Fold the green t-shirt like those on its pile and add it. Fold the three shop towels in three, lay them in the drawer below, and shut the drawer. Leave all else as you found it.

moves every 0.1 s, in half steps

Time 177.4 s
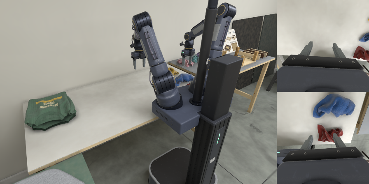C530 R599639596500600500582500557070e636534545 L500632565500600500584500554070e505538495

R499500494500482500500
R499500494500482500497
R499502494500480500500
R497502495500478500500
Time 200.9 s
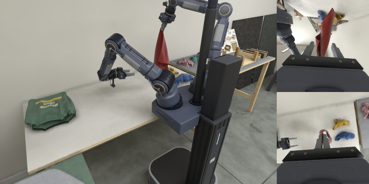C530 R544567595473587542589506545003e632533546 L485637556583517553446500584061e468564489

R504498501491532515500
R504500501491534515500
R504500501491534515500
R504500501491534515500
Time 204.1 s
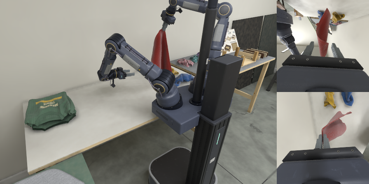C530 R546568598475588540549547426003e632533546 L485637556583517553446500584061e468564489

hold
hold
hold
hold
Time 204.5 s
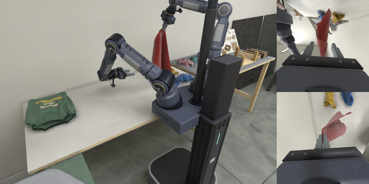C530 R546568598475588540549547426003e632533546 L485637556583517553446500584061e468564489

hold
hold
hold
hold
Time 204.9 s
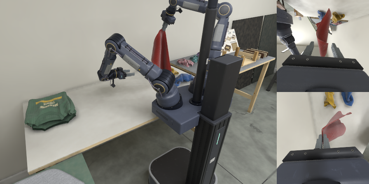C530 R546568598475588540549547426003e632533546 L485637556583517553446500584061e468564489

hold
hold
hold
hold
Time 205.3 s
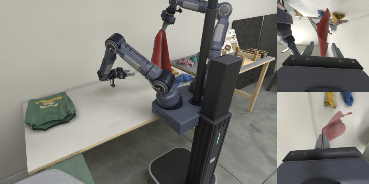C530 R546568598475588540549547426003e632533546 L485637556583517553446500584061e468564489

hold
hold
hold
hold
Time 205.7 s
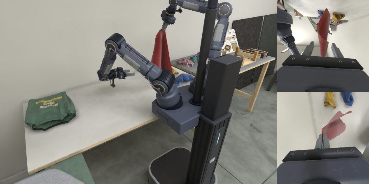C530 R546568598475588540549547426003e632533546 L485637556583517553446500584061e468564489

hold
hold
hold
hold
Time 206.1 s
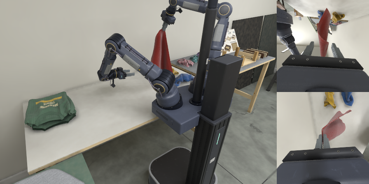C530 R546568598475588540549547426003e632533546 L485637556583517553446500584061e468564489

hold
hold
hold
hold
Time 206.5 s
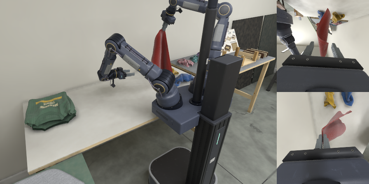C530 R546568598475588540549547426003e632533546 L485637556583517553446500584061e468564489

hold
hold
hold
hold
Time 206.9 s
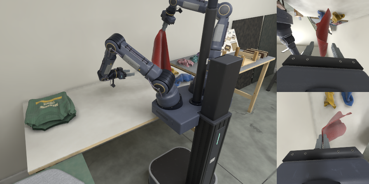C530 R546568598475588540549547426003e632533546 L485637556583517553446500584061e468564489

hold
hold
hold
hold
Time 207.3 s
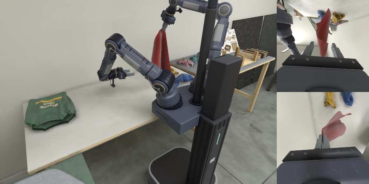C530 R546568598475588540549547426003e632533546 L485637556583517553446500584061e468564489

hold
hold
hold
hold
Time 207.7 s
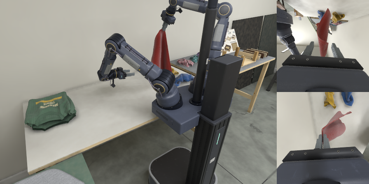C530 R546568598475588540549547426003e632533546 L485637556583517553446500584061e468564489

hold
hold
hold
hold
